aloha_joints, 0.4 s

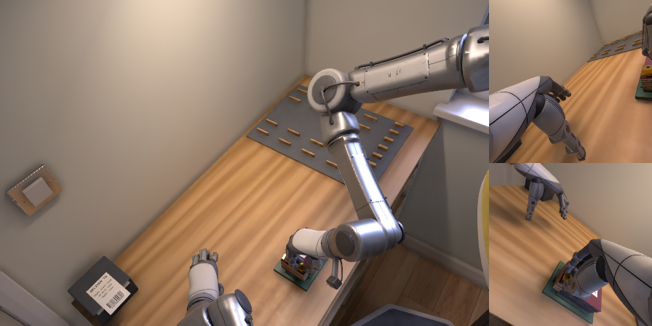R joints 59 22 -113 119 19 -100 143, 417 -7 77, 0 0 -100, 96 -28 0, 9, tips 17 38 134, 26 65 135, 7 62 134, -11 44 64. L joints 29 38 -52 93 71 -31 -20, 610 86 66, 5 -33 -94, -53 79 -31, 104, tips 9 10 133, 25 -112 135, 6 -113 135, -11 -113 131. Torso joints 905. Base. Camera 342 416 956, 28 -60 -75, -94 -33 -9
[0.514, 0.661, -0.903, 1.624, 1.236, -0.533, -0.352, 1.00, 0.009, 0.010, 0.133, 0.025, -0.112, 0.135, 0.006, -0.113, 0.135, -0.011, -0.113, 0.131, 1.038, 0.379, -1.966, 2.077, 0.328, -1.752, 2.488, 0.09, 0.017, 0.038, 0.134, 0.026, 0.065, 0.135, 0.007, 0.062, 0.134, -0.011, 0.044, 0.064, 0.905, 0.000, 0.000, 0.000]

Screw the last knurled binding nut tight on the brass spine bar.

[0.514, 0.660, -0.903, 1.622, 1.236, -0.533, -0.353, 1.00, 0.009, 0.010, 0.133, 0.025, -0.112, 0.135, 0.006, -0.113, 0.135, -0.011, -0.113, 0.131, 0.991, 0.335, -1.890, 2.038, 0.419, -1.873, 2.590, 0.00, 0.018, 0.058, 0.127, 0.024, 0.054, 0.131, 0.006, 0.053, 0.130, -0.011, 0.046, 0.060, 0.905, 0.000, 0.000, 0.000]
